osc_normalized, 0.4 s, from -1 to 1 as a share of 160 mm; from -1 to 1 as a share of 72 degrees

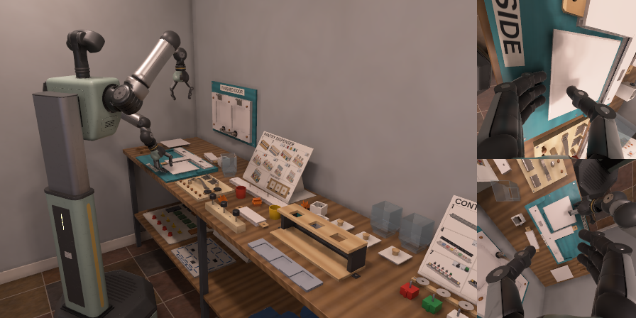R 577 -183 1281, -1 1 -100, -65 76 1, 69, tips 0 -44 145, 23 43 146, 0 42 147, -23 43 147. L 499 -105 862, 42 -24 -88, 76 -44 48, 33, tips 0 26 145, 23 -25 146, 0 -25 146, -23 -25 146. Base. Camera -1187 -1413 1619, 85 42 -32, 44 -90 0

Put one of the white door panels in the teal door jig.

[0.000, 0.000, 0.000, 0.000, 0.000, 0.000, -0.08, 0.000, 0.000, 0.000, 0.000, 0.000, 0.000, 0.000, 0.000, 0.000, 0.000, 0.000, 0.000, 0.092, -0.063, -0.005, 0.000, 0.001, -0.007, 0.48, 0.000, 0.000, 0.000, 0.000, 0.000, 0.000, 0.000, 0.000, 0.000, 0.000, 0.000, 0.000, 0.000, 0.000, 0.000]
